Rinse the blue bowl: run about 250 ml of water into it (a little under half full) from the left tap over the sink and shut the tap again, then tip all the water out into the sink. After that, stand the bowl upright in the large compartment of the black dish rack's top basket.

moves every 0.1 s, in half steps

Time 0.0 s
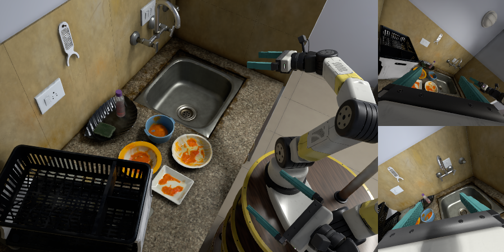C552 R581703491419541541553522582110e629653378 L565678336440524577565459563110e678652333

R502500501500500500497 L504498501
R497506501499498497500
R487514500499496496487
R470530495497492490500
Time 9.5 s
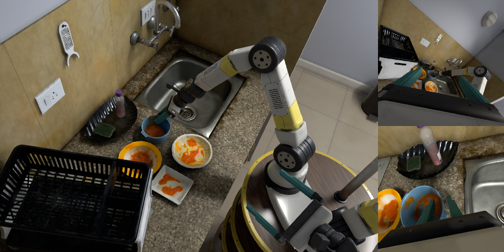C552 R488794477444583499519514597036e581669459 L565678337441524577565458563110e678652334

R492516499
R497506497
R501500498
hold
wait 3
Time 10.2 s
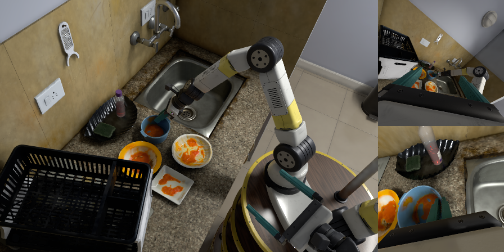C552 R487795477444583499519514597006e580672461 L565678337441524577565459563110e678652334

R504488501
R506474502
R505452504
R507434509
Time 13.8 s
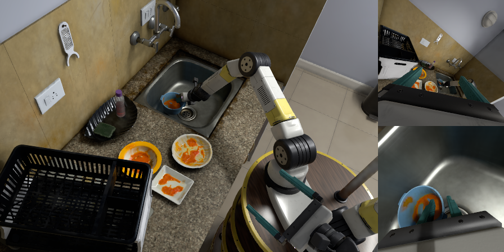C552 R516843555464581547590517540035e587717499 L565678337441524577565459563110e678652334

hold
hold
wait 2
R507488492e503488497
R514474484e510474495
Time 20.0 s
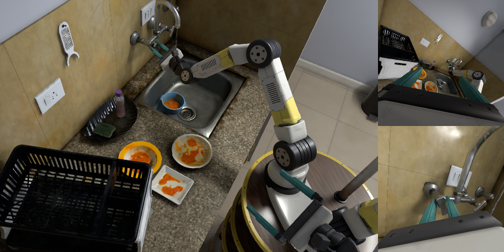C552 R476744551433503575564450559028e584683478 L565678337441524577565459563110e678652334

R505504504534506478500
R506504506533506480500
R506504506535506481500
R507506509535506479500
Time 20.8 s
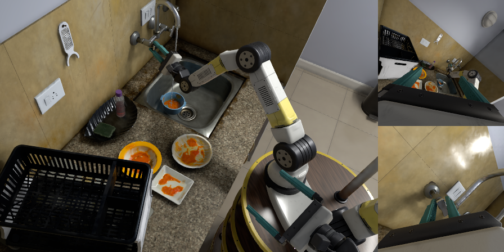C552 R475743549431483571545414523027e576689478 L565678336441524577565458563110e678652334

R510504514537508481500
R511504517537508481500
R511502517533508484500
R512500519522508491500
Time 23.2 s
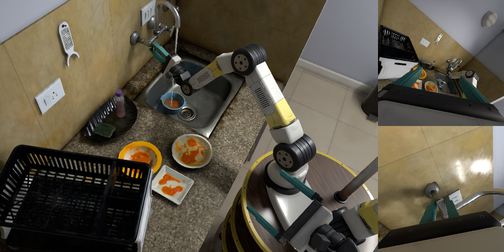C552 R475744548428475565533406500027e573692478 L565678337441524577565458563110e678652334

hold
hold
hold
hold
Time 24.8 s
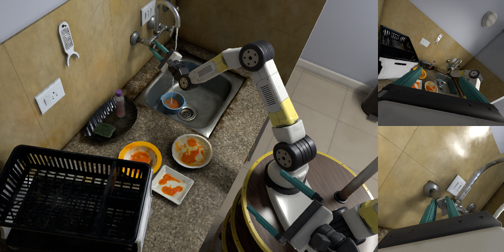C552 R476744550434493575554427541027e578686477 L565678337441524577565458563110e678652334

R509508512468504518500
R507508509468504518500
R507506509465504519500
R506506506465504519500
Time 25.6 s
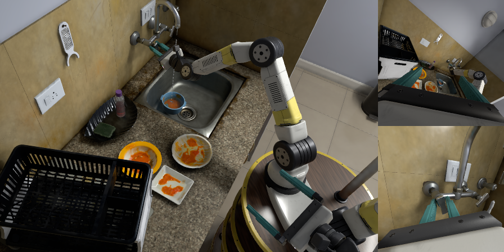C552 R476745551434513574567467566028e586681477 L565678337441524577565459563110e678652334

R504502501467504520500
R504502501467502520500
R502500501467502520500
R502500501467504520500
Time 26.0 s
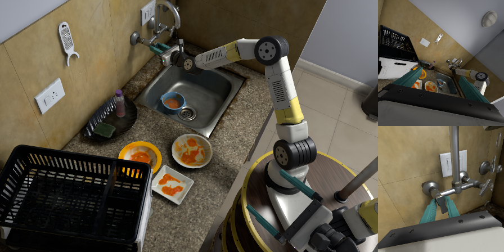C552 R476746551431524568570497572028e591680479 L565678337441524577565459563110e678652334

R502498501470504517514
R504496499483504513500
hold
hold
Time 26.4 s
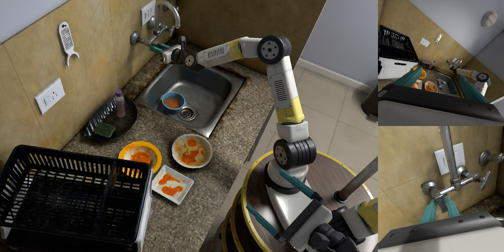C552 R476746551430528565570508571038e594680480 L565678337441524577565459563110e678652334

hold
hold
hold
hold
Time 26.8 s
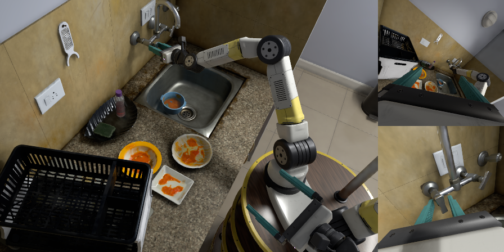C552 R477746551430527567571509570042e593680480 L565678337441524577565459563110e678652334

hold
hold
R503496497
hold
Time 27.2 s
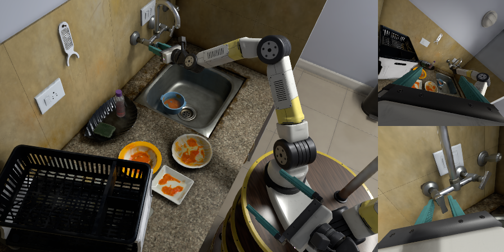C552 R477746551430527567571509570042e593680479 L565678337441524577565459563110e678652334

hold
hold
R512494491
R522490480
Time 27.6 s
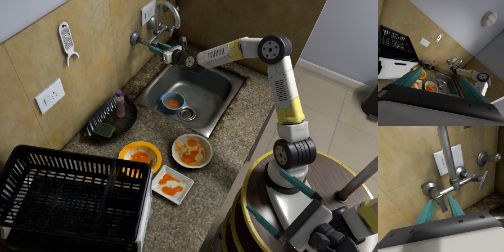C552 R478746550430527567571509570042e594679479 L565678337441524577565459563110e678652334

R539482463
R555482450
R568488442496502499500
R578504443493502495500
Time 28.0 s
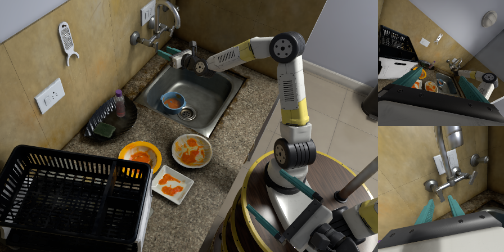C552 R490743539431528567571510569042e601670472 L565678337441524577565459563110e678652334

R580532457488502491500
R577560475481504489497
R567582492477506487500
R558590504477506487500
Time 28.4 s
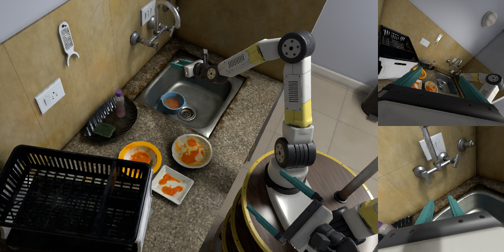C552 R506758534436543564574513566042e607665467 L565678337441524577565459563110e678652334

R554594509478506485500
R554594509478506485500
R553594507477506487500
R555594507477506487500
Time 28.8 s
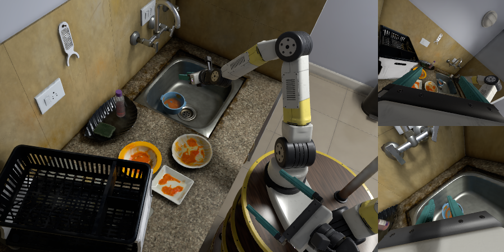C552 R517779537444560558579516560039e607670474 L565678337441524577565459563110e678652334

R552592508478506485500
R550592510480506486497
R540594513481506489500
R531598515483506489500
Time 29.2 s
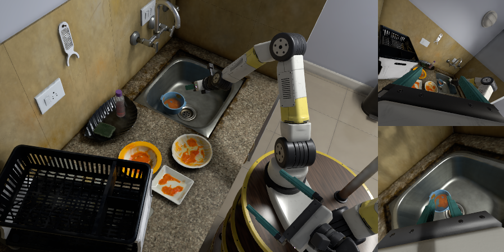C552 R526800539453573550583517553036e606678482 L565678337441524577565459563110e678652334

R517598519486504493500
R504596523489502494500
R493586525495502496500
R487572523
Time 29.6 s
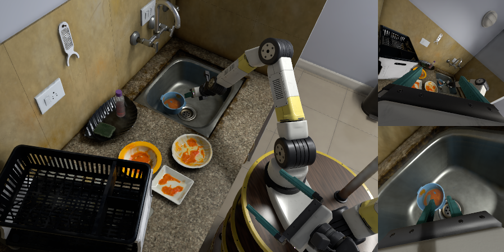C552 R526821545457578545584517551036e601693493 L565678337441524577565459563110e678652334

R489550517500500500500
R494528511
R496510505500500500500
hold
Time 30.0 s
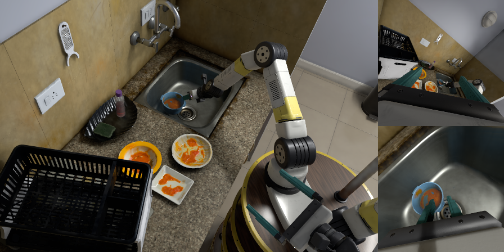C552 R524827547457578545584517551036e599701497 L565678337441524577565459563110e678652334

hold
hold
R503498499
hold
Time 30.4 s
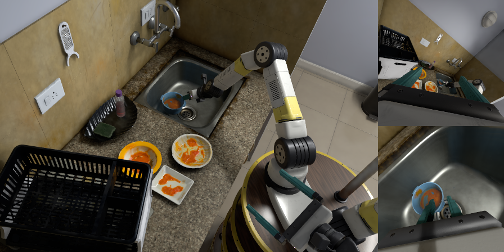C552 R524827547457578545584517551036e599701497 L565678337441524577565459563110e678652334

R499506504
R492514510
R485526518
R481538523
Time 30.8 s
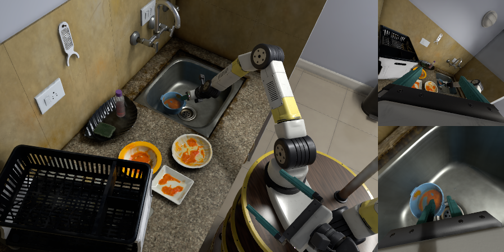C552 R522831549457578545584517551036e597705498 L565678337441524577565459563110e678652334

R482542527
R480538527
R484532522
R488526517502500501464
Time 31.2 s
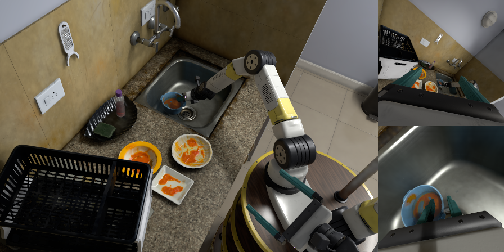C552 R517841555457578545584517551036e592715501 L565678337441524577565459563110e678652334

R492518510
R495508507
R499502504
hold
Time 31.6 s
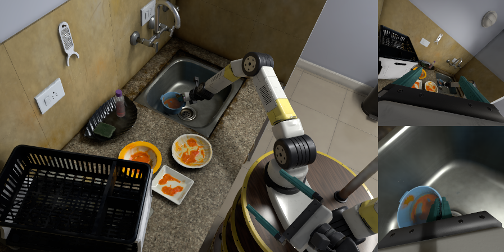C552 R516843557457578546584517551007e591718502 L565678337441524577565459563110e678652334

hold
hold
hold
hold
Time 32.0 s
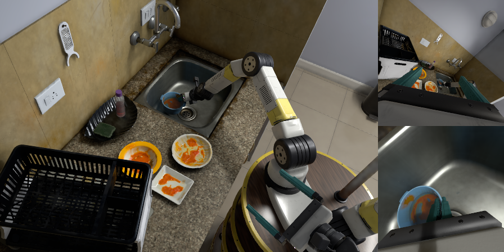C552 R516843557457578546584517551007e591718502 L565678337441524577565459563110e678652334

hold
hold
R507490498498500499500
R513482500
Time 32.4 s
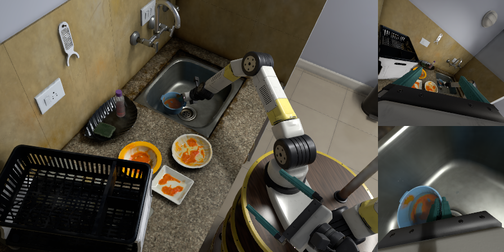C552 R517842557458579545584516551007e591718501 L565678337441524577565459563110e678652334

R519464505499500497500
R530452507500498494500
R526442511502490490500
R518442519505482487500
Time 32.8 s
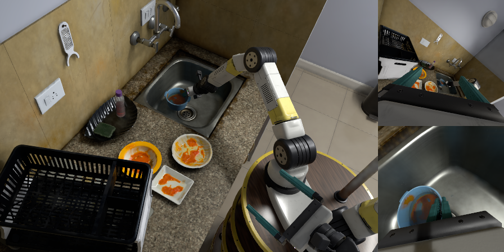C552 R522832559461581544582510556007e590708497 L565678337441524577565459563110e678652334

R507448526510476484500
R499458525511472483500
R496462524512470483500
R496462524512470483500
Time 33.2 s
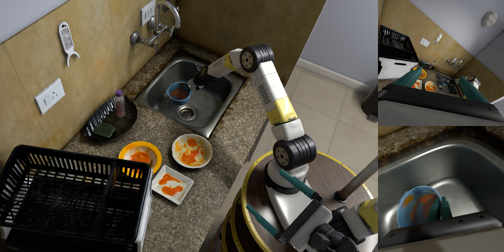C552 R521824565463582542568494573007e584702492 L565678337441524577565459563110e678652334

R496462522514472486500
R493460519516474487500
R492460516518474485500
R493458514518472485500
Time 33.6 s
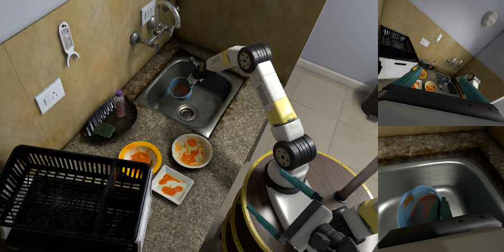C552 R519816569463582545550476583007e581699488 L565678337441524577565459563110e678652334

R492456510519474488500
R495456509521476489500
R492458504522476487500
R494454500524476487500
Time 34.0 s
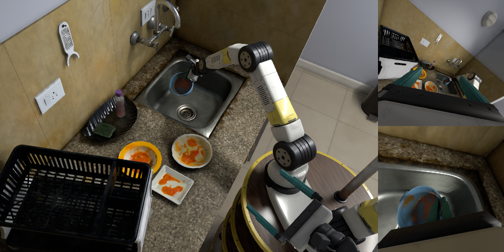C552 R517807571463577551530458585007e580694485 L565678337441524577565459563110e678652334

R497454497526478488500
R498454495526480488500
R499454491527480491500
R500454487529482491500e491474471
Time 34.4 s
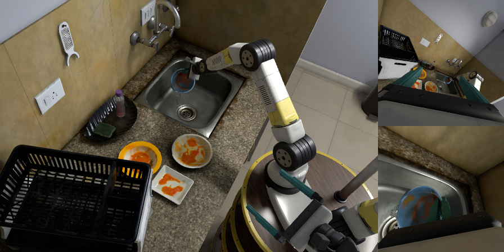C552 R517798570460568561513438577007e580688480 L565678337441524577565459563110e678652334

R505456485529484491500
R504454482531484492500
R508456479532486493500
R510458478532488493500
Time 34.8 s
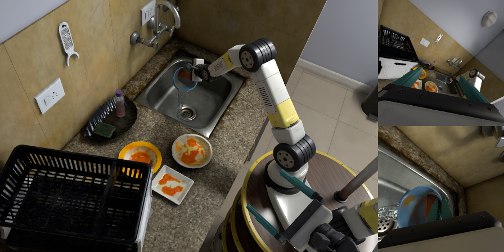C552 R518789566456555571500420561007e578682473 L565678337441524577565459563110e678652334

R513458475532490493500
R516460474534492495500
R517462472536492496500
R517464470536494496500
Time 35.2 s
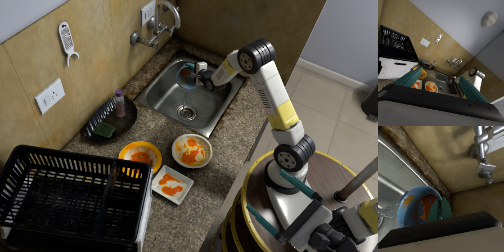C552 R521780560453536580493407537007e575680467 L565678337441524577565459563110e678652334

R518466468536496496500
R522468470536496496500
R522470468536496496500
R523474466537498497500
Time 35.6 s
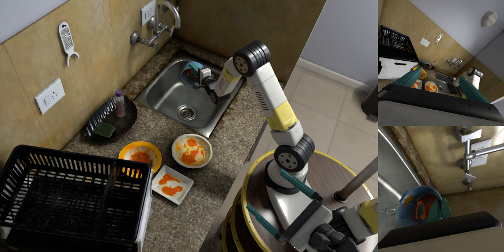C552 R525774553451515586489401511006e571681465 L565678337441524577565459563110e678652334

R521476465537500497500
R521478467537500498500
R522482470535500498500
R521486471530500498500
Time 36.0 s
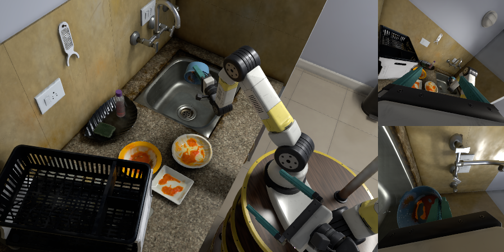C552 R529770546451493587486402485006e564688466 L565678337441524577565459563110e678652334

R514490480522500499500
R509492488515500499500
R506494494
hold
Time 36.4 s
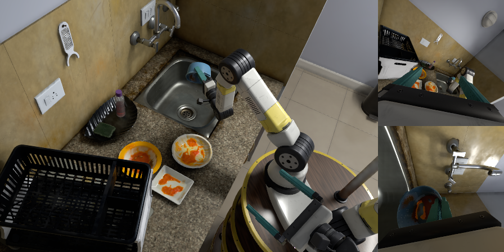C552 R531769544451486586486404476006e561693466 L565678337441524577565459563110e678652334

hold
hold
hold
hold
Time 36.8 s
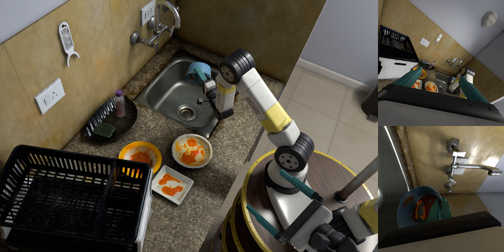C552 R531769544451486586486404476006e561693466 L565678337441524577565459563110e678652334

R502498501
hold
hold
hold
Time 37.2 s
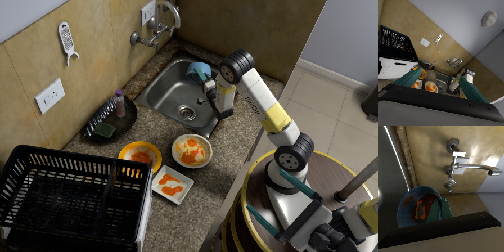C552 R531769544451486586486404476006e561693467 L565678337441524577565459563110e678652334

R500496494497500501500
R496494488492504504500
R492492482485508507500
R486488474478510509500
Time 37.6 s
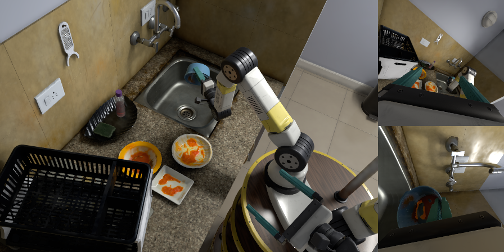C552 R529768541455492589489402485006e562689464 L565678337441524577565459563110e678652334

R481486465472512511500
R480484461468514512500
R477484458468514512500
R476482455468512512500
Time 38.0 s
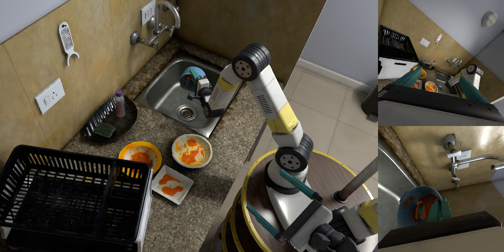C552 R524765534463507593496400506006e569676455 L565678337441524577565459563110e678652334

R475482452468512512500
R472480447465510513500
R470478442465510513500
R468476437466508511500
